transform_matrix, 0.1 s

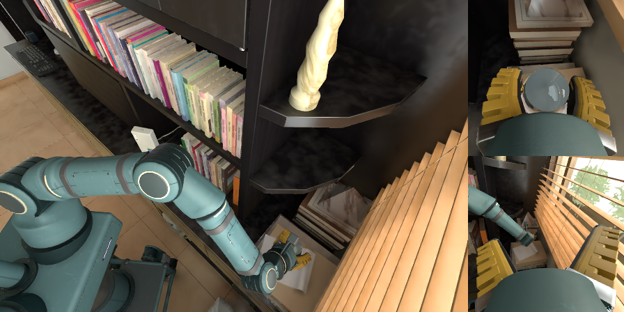R 418 -167 1324, 82 57 -7, 55 -74 37, 87. L 744 150 947, 62 54 -57, 65 -76 -1, 58. Camera 562 -39 1666, -4 58 -81, 100 8 1
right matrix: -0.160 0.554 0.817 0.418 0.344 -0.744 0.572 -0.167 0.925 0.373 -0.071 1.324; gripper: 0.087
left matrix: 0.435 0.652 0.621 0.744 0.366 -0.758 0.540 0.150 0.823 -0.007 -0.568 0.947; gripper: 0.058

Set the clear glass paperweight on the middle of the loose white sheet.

right matrix: -0.161 0.554 0.817 0.417 0.344 -0.744 0.572 -0.167 0.925 0.373 -0.071 1.324
left matrix: 0.482 0.540 0.690 0.748 0.302 -0.842 0.448 0.143 0.823 -0.007 -0.568 0.895; gripper: 0.048
